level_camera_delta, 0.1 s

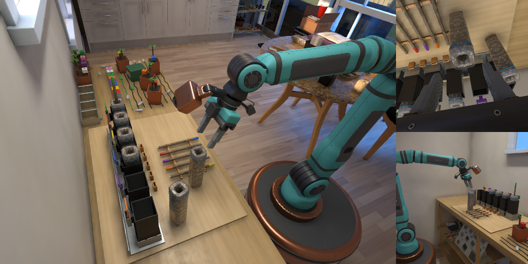R 63 478 509, -39 90 -18, 42 0 -91, 63. Camera 1490, 5 67 74, 100 -8 0

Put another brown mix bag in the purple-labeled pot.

R508502501500500499500
